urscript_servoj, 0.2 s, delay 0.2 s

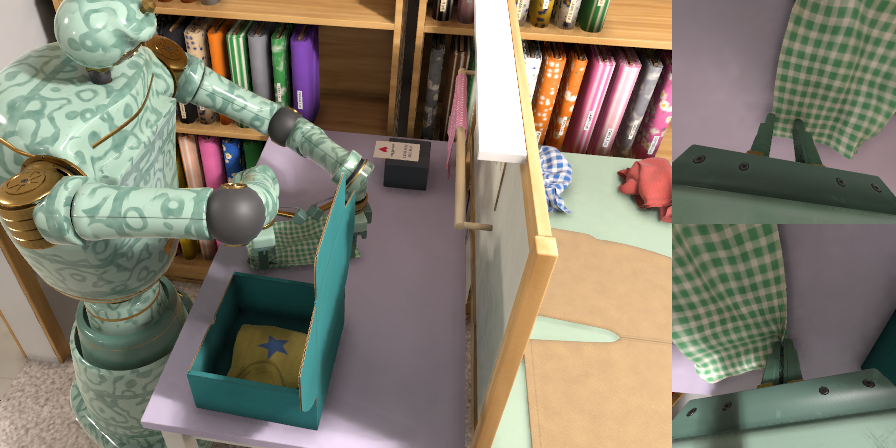R joints 108 2 -119 110 -113 72 65, 356 19 15, -1 -1 -100, 38 -93 1, 2. L joints 66 17 -59 84 101 -129 -58, 533 92 17, -2 -1 -100, -38 92 0, 26. Torso joints 250. Base. Camera 663 -865 944, -12 74 -66, 99 16 0
servoj([1.8803, 0.0305, -2.0841, 1.9114, -1.9732, 1.2498, 1.1328]) # right
rq_move(250) # right
servoj([1.1474, 0.2966, -1.0247, 1.4686, 1.7590, -2.2477, -1.0049]) # left
rq_move(195) # left
set_torso([0.250])
set_base([0.000, 0.000, 0.0000])

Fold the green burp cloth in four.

servoj([1.8756, 0.0284, -2.0874, 1.9072, -1.9751, 1.2473, 1.1325]) # right
rq_move(246) # right
servoj([1.1640, 0.2820, -1.0484, 1.4572, 1.7679, -2.2687, -0.9734]) # left
rq_move(179) # left
set_base([0.000, 0.000, 0.0001])
